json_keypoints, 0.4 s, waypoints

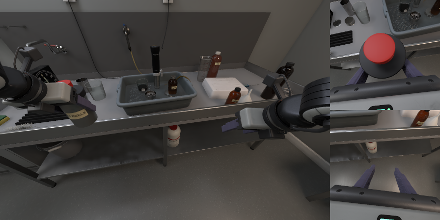R 442 -219 230, 50 2 -87, 4 -100 0, 66. L 433 373 277, 55 15 -82, 27 -96 0, 86. Base. Head 7 41. Camera 154 10 554, 75 9 -66, 12 -99 0
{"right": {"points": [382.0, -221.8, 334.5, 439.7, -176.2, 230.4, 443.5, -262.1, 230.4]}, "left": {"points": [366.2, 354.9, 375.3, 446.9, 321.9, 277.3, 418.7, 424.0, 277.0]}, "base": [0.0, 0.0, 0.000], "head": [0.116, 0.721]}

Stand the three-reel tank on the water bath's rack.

{"right": {"points": [381.4, -222.7, 334.8, 438.9, -176.9, 230.7, 442.8, -262.7, 230.6]}, "left": {"points": [365.1, 354.5, 377.1, 444.7, 326.4, 279.2, 419.1, 419.0, 279.0]}, "base": [120.1, 5.5, 0.083]}
